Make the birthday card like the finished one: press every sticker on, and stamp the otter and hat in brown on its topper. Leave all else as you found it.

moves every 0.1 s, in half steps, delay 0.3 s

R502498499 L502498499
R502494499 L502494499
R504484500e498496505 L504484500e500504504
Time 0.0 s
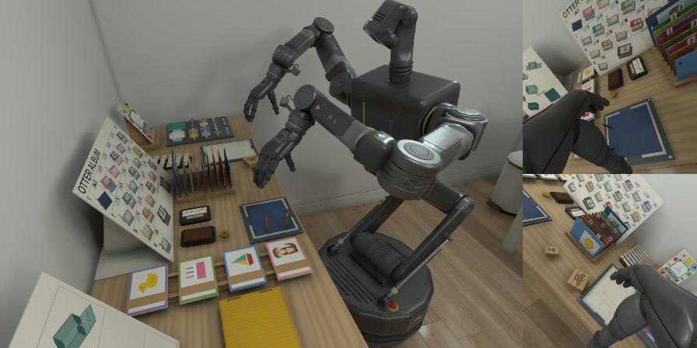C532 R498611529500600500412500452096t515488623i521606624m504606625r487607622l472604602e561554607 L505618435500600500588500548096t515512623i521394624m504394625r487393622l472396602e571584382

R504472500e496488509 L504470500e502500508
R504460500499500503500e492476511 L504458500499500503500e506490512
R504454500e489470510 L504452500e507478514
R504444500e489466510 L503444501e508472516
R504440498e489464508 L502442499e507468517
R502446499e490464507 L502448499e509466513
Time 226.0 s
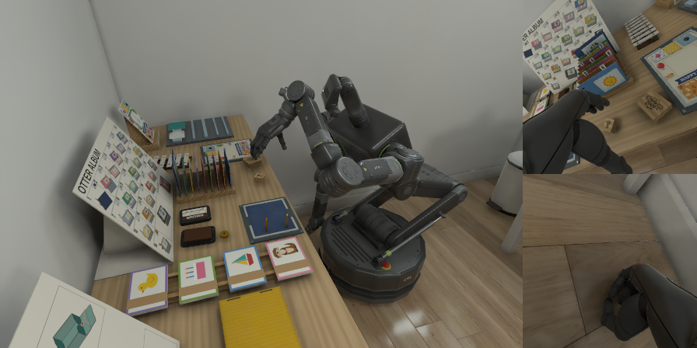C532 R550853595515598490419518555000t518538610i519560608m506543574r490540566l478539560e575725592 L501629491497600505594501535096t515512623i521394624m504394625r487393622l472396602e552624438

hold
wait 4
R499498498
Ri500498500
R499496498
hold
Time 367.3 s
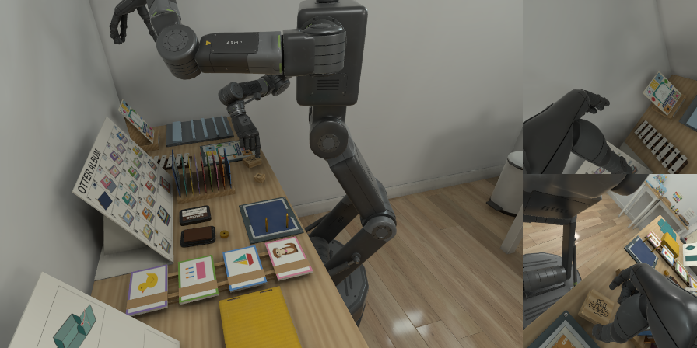C532 R485638508500600500551500414043t515507625i515586625m506544575r490540566l479539560e513598590 L404536510499600506598502483096t515512623i521394624m504394625r487393622l472396602e452535444

R500554491500498500500
R503552492
R500528496
R501512497
hold
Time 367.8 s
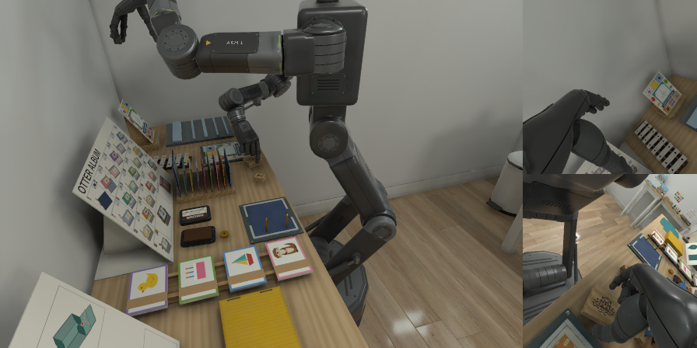C532 R485646507500600500552500414043t515507625i515586625m506544575r490540566l479539560e514600588 L404536510499600506598502483096t515512623i521394624m504394625r487393622l472396602e452535444

R502500499
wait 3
Rt500501500i500497500
Rt500507500i500491500
Rt500510500i500488500
Rt500510500i500489500
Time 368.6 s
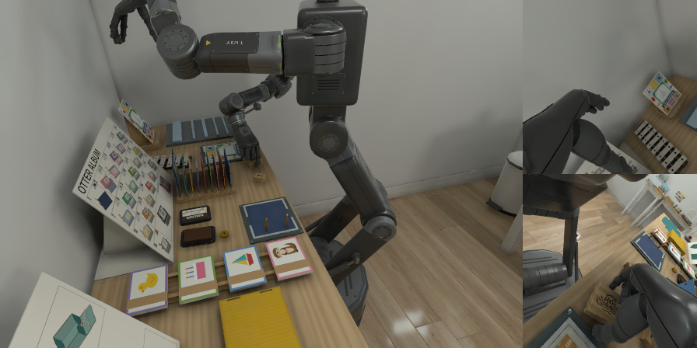C532 R485648507500600500552500414043t515507625i515586625m506544575r490540566l479539560e515600588 L404536510499600506598502483096t515512623i521394624m504394625r487393622l472396602e452535444

Rt500509500i500495500
Rt500503499i500494499m500500499r500500499
Rt501514498i502484497m500500497r500500497l500500498
Rt502524495i503473493l501500497
R502496499t502528494i503473493m500500497r500500497
R502486499t503531493i504471492m500500497r500500497l501501497
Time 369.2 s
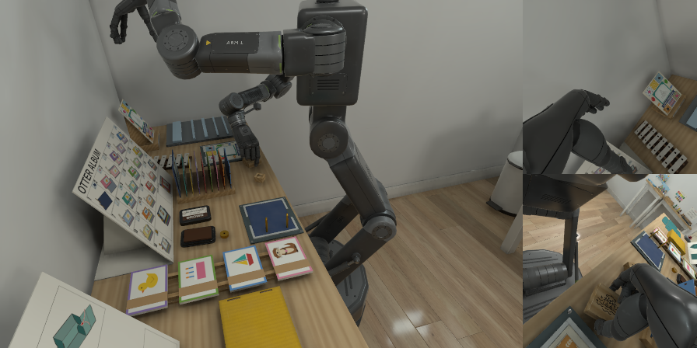C532 R485648507500600500552500414030t515514625i515575625m506544573r490540565l478539559e515600588 L404536510499600506598502483096t515512623i521394624m504394625r487393622l472396602e452535444

R502472499t502530493m500500497r500500497
R502454499m500500497r500500497l500500498
R502436499i503471491m500500497r500500497l500500498
R499416498
R495406498t503530493m500500497r500501497l500501498
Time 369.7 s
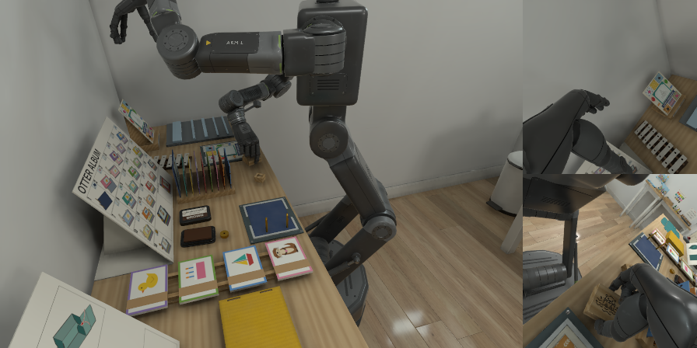C532 R485643507500600500551500414029t515515624i516575626m506544569r490540561l479540555e513599589 L404536510499600506598502483096t515512623i521394624m504394625r487393622l472396602e452535444

R486412498
R481428499m500500497l500501498
R486458498m500501498r499501499e478492489
R495484498
hold
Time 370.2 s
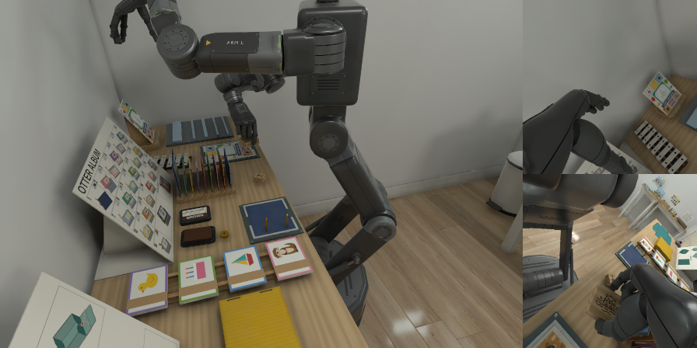C532 R482622508500600500552500414029t515515624i516575625m506544564r491541557l479541552e506594589 L404536510499600506598502483096t515512623i521394624m504394625r487393622l472396602e452535444

R502498499m500501499r500501499l500501499
hold
B499503502
B498513507
B495528515
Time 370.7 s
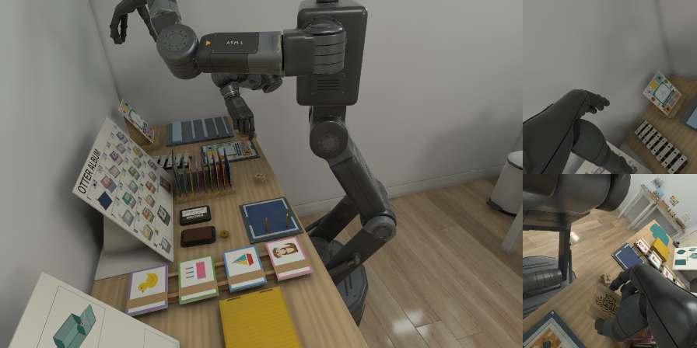C532 R481621508500600500552500414030t515515624i516575625m506545563r490542556l478542551e505594588 L404536510499600506598502483096t515512623i521394624m504394625r487393622l472396602e452535444

B492542522
Rt504530493r500501500 B489551527
B489555529
B488557531
B489552528
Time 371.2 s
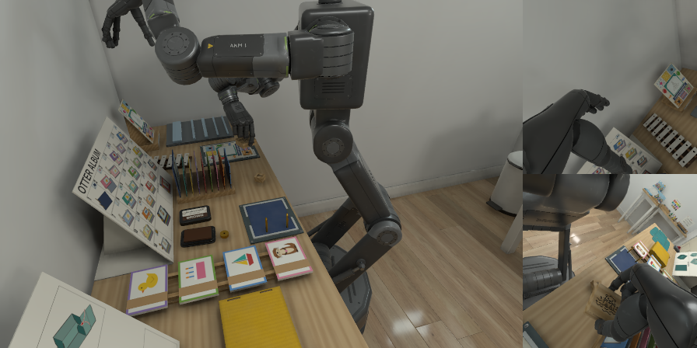C532 R482621488500600500556500417030t515515625i516575625m506545562r490543556l478542551e500594569 L404536485499600505599502488096t515512623i521394624m504394625r487393622l472396602e457536422

B491544524
B494531517
B497517510
hold
hold
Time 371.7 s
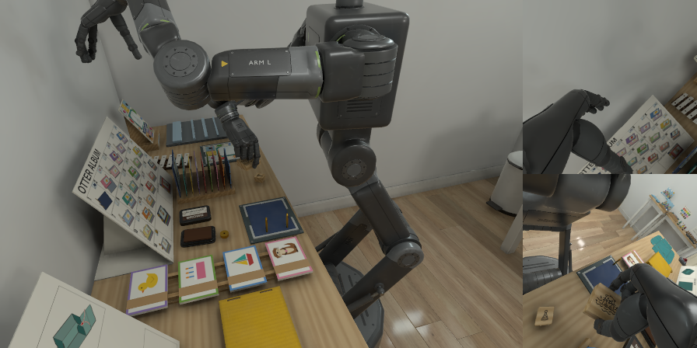C532 R486620455500600500564500423030t516515625i516575625m506545562r490543556l478542551e496594540 L409536445498600506600502498096t515512623i521394624m504394625r487393622l472396602e466535389

hold
hold
hold
hold
hold
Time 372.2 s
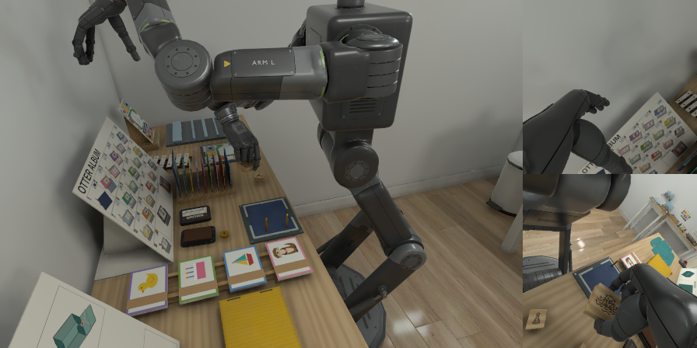C532 R485621456500600500564500423030t516515625i516575625m506545562r490543556l478542551e496594539 L408536446498600505600502498096t515512623i521394624m504394625r487393622l472396602e467535388

hold
hold
hold
hold
R493502481500504500500
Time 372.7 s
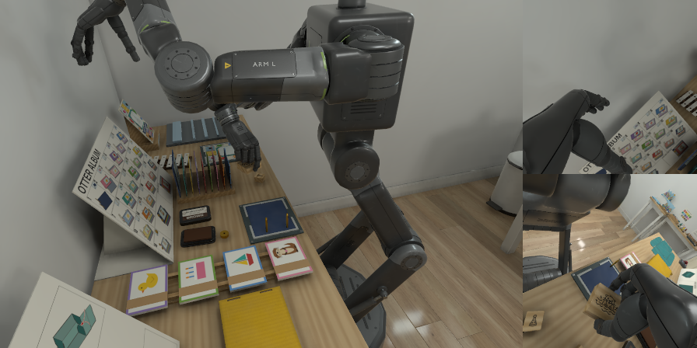C532 R485621455500600500564500424030t516515625i516575625m506545562r490543556l478542551e496594538 L409536445498600505600502498096t515512623i521394624m504394625r487393622l472396602e467535388

R481506463500508500500
R466510439500516500500
R456514424501524502500
R449516411500532500500
R445518407500538500500
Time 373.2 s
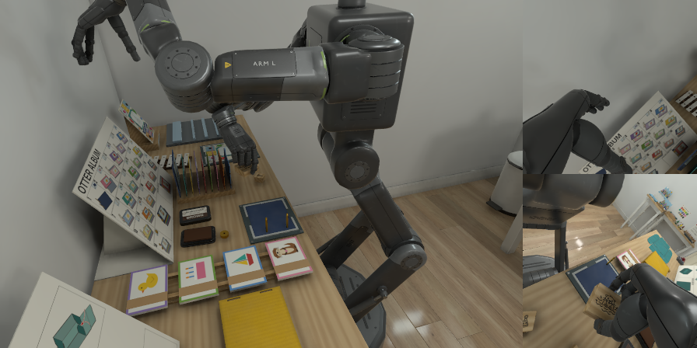C532 R482622449500600500560500420030t516515625i516575625m506545562r490543556l478542551e494595533 L409536445498600505600502498096t515512623i521394624m504394625r487393622l472396602e467535388

R442518406499542503500
R443520412499542503500
R437524418499542503500
R428530427498540501500
R419534443499536503500
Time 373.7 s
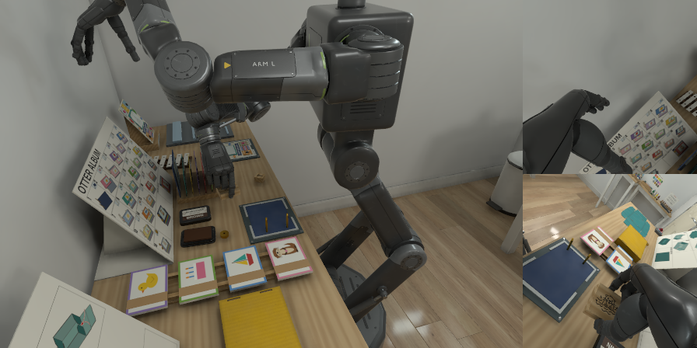C532 R467627426501600500532500405030t516515625i516575625m506545562r490543556l478542551e489597515 L409536445498600505600502498096t515512623i521394624m504394625r487393622l472396602e467535388

R415536459499532503500
R428530474499524503500
R447524485498516501500
R470512495499508503500
hold
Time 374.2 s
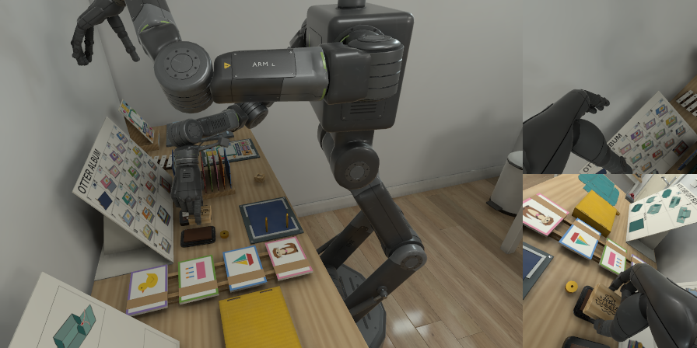C532 R448636413501600500504500400030t516515625i516575625m506545562r490543556l478542551e487595500 L409536444498600505600502498096t515512623i521394624m504394625r487393622l472396602e467535388

hold
hold
hold
hold
hold
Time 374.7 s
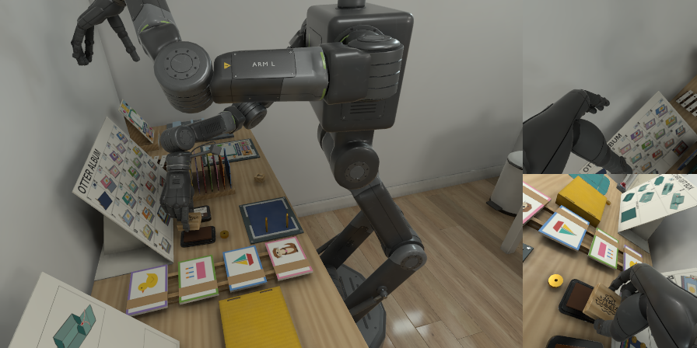C532 R444638412500600500500500400030t516515625i516575625m506545562r490543556l478542551e486594499 L409536445498600505600502498096t515512623i521394624m504394625r487393622l472396602e467535388

R501498502
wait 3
R519512493499498498500
R535524484499496498500
R531528486
R512518494
R503512501
R503508501
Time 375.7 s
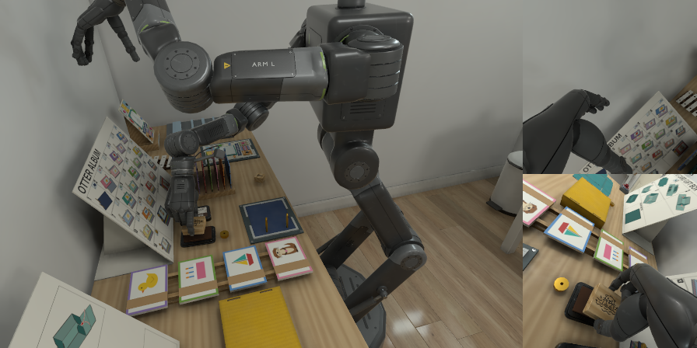C532 R448642410500600500502500400030t516515625i516575625m506545562r490543556l478542551e489596498 L409536445498600505600502498096t515512623i521394624m504394625r487393622l472396602e467535388

R503508501
R503508501
hold
R502508504
hold
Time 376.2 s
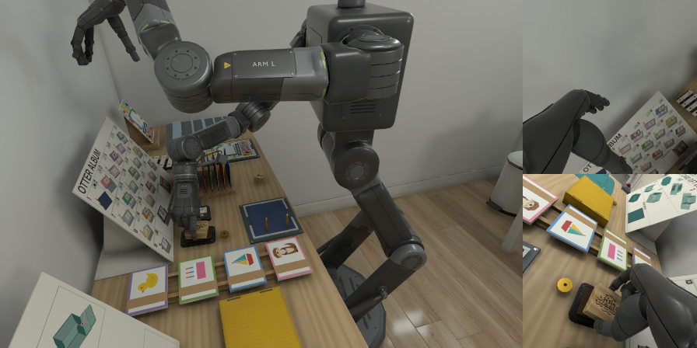C532 R449644409500600499502499400030t516515625i516574625m506545562r490543556l478542551e489597497 L409536445498600505600502498096t515512623i521394624m504394625r487393622l472396602e467535388

R502508504
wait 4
R502494504
R502478504
R501450506
R501424511
R503410528
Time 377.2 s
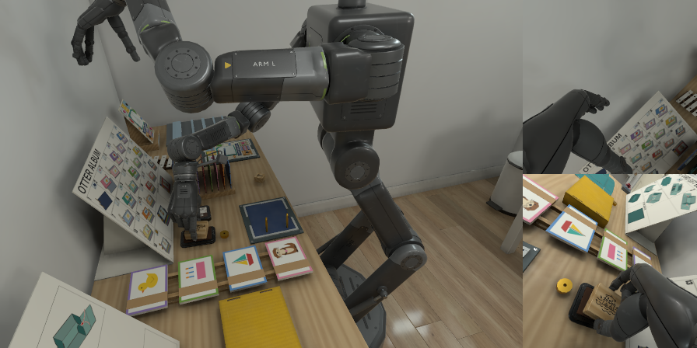C532 R449643410501600500502500400030t517515625i516574625m506545562r490543556l478542551e489597497 L409536445498600505600502498096t515512623i521394624m504394625r487393622l472396602e467535388

R506406546
R507410569
R507422582
R506428589
R508434588
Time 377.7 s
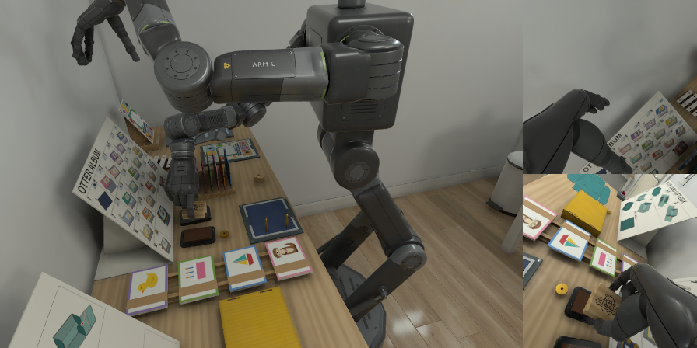C532 R449624416500600499502499400030t517515625i516574625m506545562r490543556l478542551e485593506 L409536444498600505600502498096t515512623i521394624m504394625r487393622l472396602e467535388

R508442579
R506452567
R504470538
hold
R503498501
